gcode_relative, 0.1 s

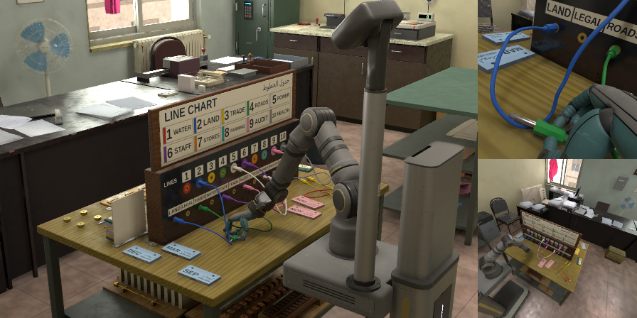R 488 15 -1, -10 50 -86, 98 20 0, 4, tips 14 23 90, 16 44 91, 5 36 61. Base. Camera -730 1518 942, 59 -74 -32, -79 -62 -1

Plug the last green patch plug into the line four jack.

G91 G1 X-0.5 Y-1.0 Z0.5 A0.0 B0.0 C0.0 S0.0
M100 (middle) 0.0 0.0 -1.0
